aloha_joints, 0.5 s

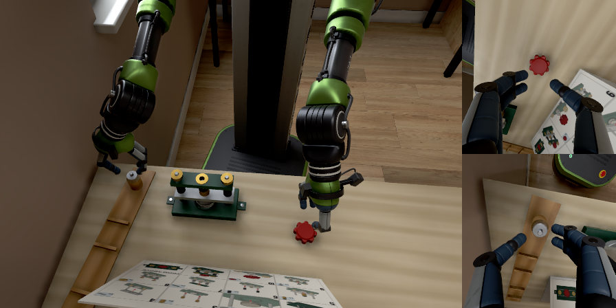R joints -8 7 63 -43 -63 -91, 501 -226 840, 0 0 -100, -45 89 0, 40, tips 0 -29 146, 12 28 147, -12 28 147. L joints -1 -1 76 -28 -42 -135, 499 249 859, 0 0 -100, 88 48 0, 35, tips 0 26 145, 12 -26 147, -12 -26 147. Torso joints 842. Base. Camera 869 190 1542, -56 -20 -80, -31 95 -2
[-0.015, -0.012, 1.322, -0.486, -0.737, -2.363, 0.28, 0.000, 0.026, 0.145, 0.012, -0.026, 0.147, -0.012, -0.026, 0.147, -0.146, 0.121, 1.105, -0.749, -1.102, -1.588, 0.32, 0.000, -0.029, 0.146, 0.012, 0.028, 0.147, -0.012, 0.028, 0.147, 0.842, 0.000, 0.000, 0.000]

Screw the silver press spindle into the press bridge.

[-0.015, -0.012, 1.322, -0.486, -0.737, -2.363, 0.28, 0.000, 0.026, 0.145, 0.012, -0.025, 0.147, -0.012, -0.026, 0.146, -0.146, 0.179, 0.937, -0.791, -1.023, -1.500, 0.32, 0.000, -0.029, 0.146, 0.012, 0.028, 0.147, -0.012, 0.028, 0.147, 0.842, 0.000, 0.000, 0.000]
